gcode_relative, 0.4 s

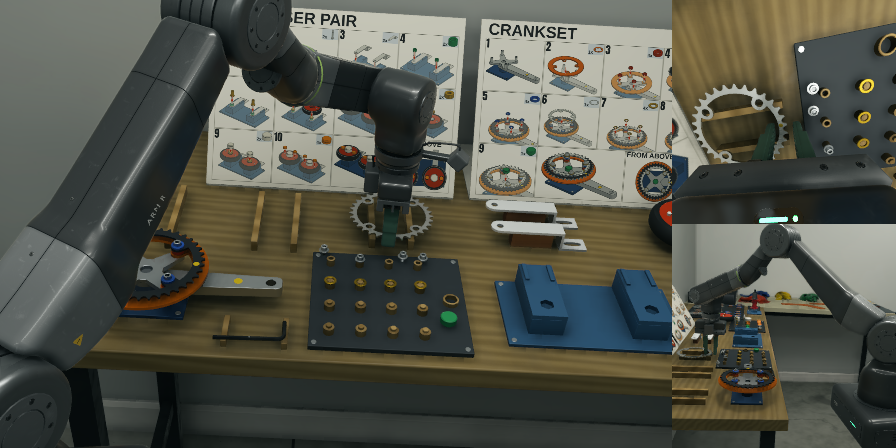R 550 -453 21, 0 0 -100, -98 20 0, 25. Base. Camera -441 -231 737, 81 -11 -57, -10 -99 5

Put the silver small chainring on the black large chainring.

G91 G1 X0.1 Y-0.3 Z-0.1 A0.0 B0.0 C0.0 S0.0
